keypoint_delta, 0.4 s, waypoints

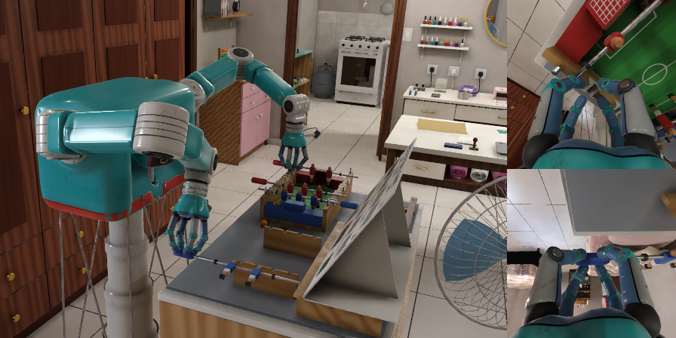R -136 580 1073, -13 86 -49, 45 -39 -80, 21, tips 0 -19 121, 20 0 123, 0 16 123, -15 0 122. L 158 579 1693, 1 100 1, 93 0 -38, 27, tips 0 21 124, 21 0 123, 0 -20 123, -22 0 123. Base. Camera 675, 1 33 94, 100 -4 0

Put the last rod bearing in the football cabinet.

R511489518532499491513507513t500523486i462500471m500464471r533500473 L502479496505500499496500502t500500500i499500501m500500500r501500500 B500500500
